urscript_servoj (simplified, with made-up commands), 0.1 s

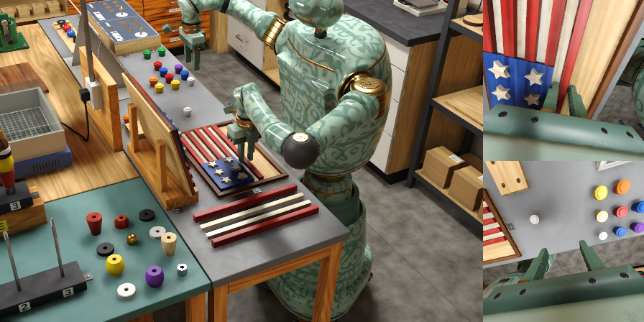R joints 134 84 -102 127 152 -130 92, 366 -371 159, 0 0 -100, 0 -100 0, 60. L joints 96 26 -89 123 122 -112 44, 380 62 35, 0 0 -100, -100 -1 0, 20. Torso joints 248. Base. Camera 1143 1408 1101, -40 -72 -57, -88 47 3
right: servoj([2.3332, 1.4601, -1.7800, 2.2246, 2.6568, -2.2745, 1.6141])
right: rq_move(116)
left: servoj([1.6770, 0.4490, -1.5472, 2.1397, 2.1261, -1.9565, 0.7681])
left: rq_move(209)
set_torso([0.248])
set_base([0.000, 0.000, 0.0000])

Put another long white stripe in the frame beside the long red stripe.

left: servoj([1.7115, 0.4496, -1.5382, 2.1394, 2.1672, -1.9611, 0.7659])
set_base([0.000, 0.000, -0.0003])
